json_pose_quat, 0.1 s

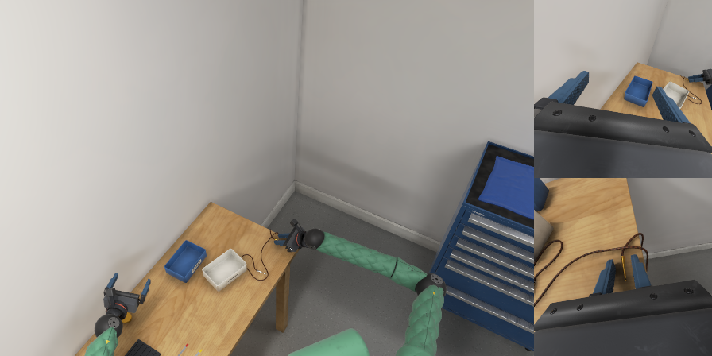R 826 105 15, 43 70 -57, 85 -52 0, 28. L 501 659 259, 96 -16 -21, -19 -98 -12, 110. Camera -376 186 1727, 68 -2 -73, -4 -100 -1
{"right": {"position": [0.826, 0.105, 0.015], "rotation": [0.226, -0.773, -0.435, -0.402], "gripper": 0.028}, "left": {"position": [0.501, 0.659, 0.259], "rotation": [0.015, 0.769, -0.110, 0.629], "gripper": 0.110}}

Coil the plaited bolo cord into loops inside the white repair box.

{"right": {"position": [0.826, 0.105, 0.016], "gripper": 0.000}, "left": {"rotation": [0.015, 0.769, -0.111, 0.629]}}
